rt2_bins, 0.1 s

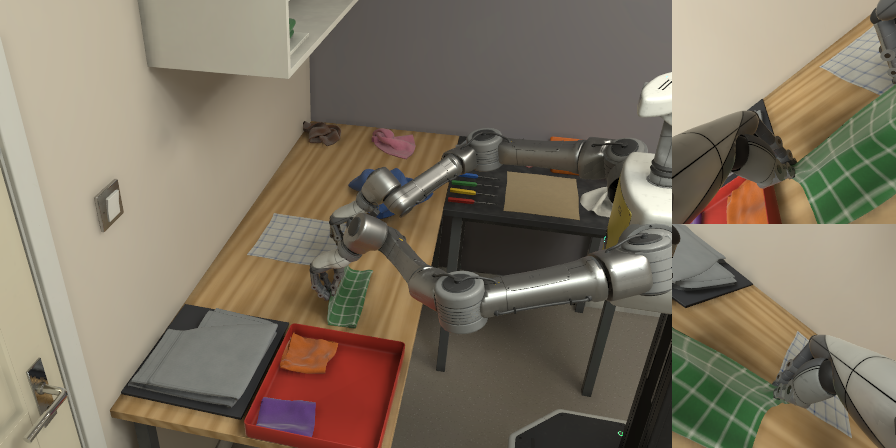R 815 -117 100, -4 0 -100, 100 0 -4, 0, tips 18 47 135, 25 56 136, 7 55 136, -11 51 131. L 803 103 101, -5 0 -100, -100 -1 5, 0, tips 17 -43 135, 26 -52 135, 9 -54 138, -11 -51 132. Base. Camera 428 1484 1195, 21 -82 -53, -97 -25 0

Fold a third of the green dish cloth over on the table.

0 126 128 127 128 121 128 254 128 128 128 128 128 128 128 128 128 128 128 128 127 128 126 127 121 128 255 128 128 128 128 128 128 128 128 128 128 128 128 128 128 128
